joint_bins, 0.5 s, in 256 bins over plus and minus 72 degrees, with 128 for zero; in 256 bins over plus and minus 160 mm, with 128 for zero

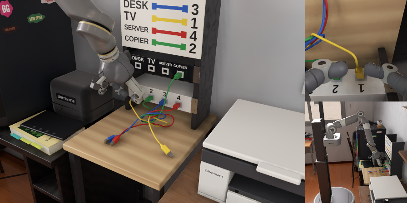R joints -19 69 -48 110 -51 -48 7, 634 -190 88, 42 -7 -90, 17 98 1, 24, tips 0 -25 158, 30 118 163, 0 23 160, -30 123 159. Torso joints 912. Camera -58 -725 495, 76 49 -44, 54 -84 0

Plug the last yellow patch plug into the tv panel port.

130 118 128 153 135 142 147 40 128 128 128 128 127 129 128 128 128 128 127 128 128
